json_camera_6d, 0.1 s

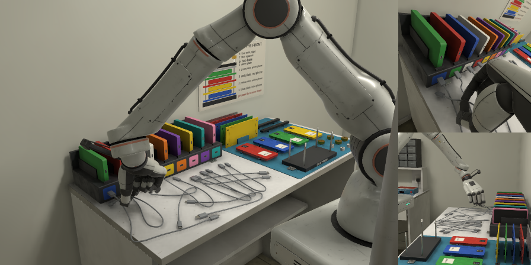R -197 198 1070, -21 90 39, 27 -33 90, 0, tips 25 57 155, 27 73 157, 9 64 89, -15 61 79, -31 60 72. Base. Camera 572, -2 -94 -34
{"arm": {"position": [-0.197, 0.198, 1.070], "rotation": [-0.938, -0.299, 0.177, 0.275, -0.326, 0.904], "gripper": 0.000, "thumb": [0.025, 0.057, 0.155], "index": [0.027, 0.073, 0.157], "middle": [0.009, 0.064, 0.089], "ring": [-0.015, 0.061, 0.079], "little": [-0.031, 0.060, 0.072]}, "base": [0.000, 0.000, 0.000]}

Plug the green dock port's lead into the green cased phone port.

{"arm": {"position": [-0.183, 0.182, 1.058], "rotation": [-0.924, -0.314, 0.219, 0.321, -0.322, 0.890], "gripper": 0.000, "thumb": [0.026, 0.068, 0.149], "index": [0.028, 0.062, 0.151], "middle": [0.009, 0.064, 0.089], "ring": [-0.015, 0.061, 0.079], "little": [-0.030, 0.059, 0.072]}, "base": [0.000, 0.000, 0.000]}
